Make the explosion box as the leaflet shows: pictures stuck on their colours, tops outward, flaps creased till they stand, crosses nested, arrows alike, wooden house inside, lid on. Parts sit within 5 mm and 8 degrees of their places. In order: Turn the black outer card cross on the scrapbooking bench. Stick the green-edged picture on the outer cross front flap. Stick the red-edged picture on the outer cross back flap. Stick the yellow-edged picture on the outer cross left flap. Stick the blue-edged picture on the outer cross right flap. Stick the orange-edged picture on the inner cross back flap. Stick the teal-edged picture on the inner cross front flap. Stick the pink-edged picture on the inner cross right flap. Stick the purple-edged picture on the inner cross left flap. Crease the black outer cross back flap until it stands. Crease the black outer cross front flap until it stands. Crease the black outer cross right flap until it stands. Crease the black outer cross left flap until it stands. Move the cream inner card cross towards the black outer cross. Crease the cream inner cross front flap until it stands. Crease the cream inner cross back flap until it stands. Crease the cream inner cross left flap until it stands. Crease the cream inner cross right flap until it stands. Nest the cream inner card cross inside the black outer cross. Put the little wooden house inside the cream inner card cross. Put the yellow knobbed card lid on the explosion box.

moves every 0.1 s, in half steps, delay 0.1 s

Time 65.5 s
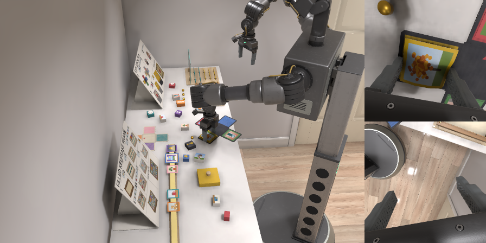C537 R587760726500600500447500585095e633670761 L531834650501600500564499577076e518733599

L500498500
L500492500
L502486499500500500460
L504488495500500500460
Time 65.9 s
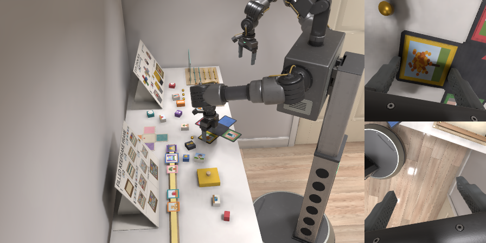C537 R587760726500600500447500585095e633670761 L531833650501600500564499577077e518733599

L506494494500500500460
L504498495500500500460
L502500499500498500460
L500500500500498500471
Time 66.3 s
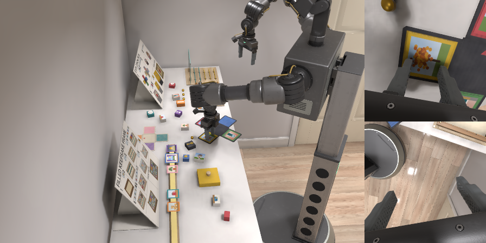C537 R587760726500600500447500585095e633670761 L532832649501600500565499576041e518732598

L500500500500500500500
hold
hold
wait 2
L500508500
